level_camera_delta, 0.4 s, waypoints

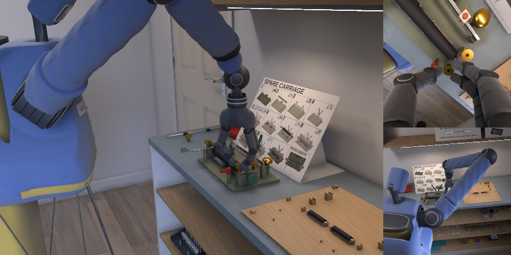R 121 501 1226, 0 100 1, 91 0 -42, 14, tips 0 -19 176, 15 18 178, -15 18 177. Base. Camera 597, -1 30 95, 100 5 0

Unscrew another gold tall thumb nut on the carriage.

R500501500500490500507t500497500i500503500m500503500 B500501500
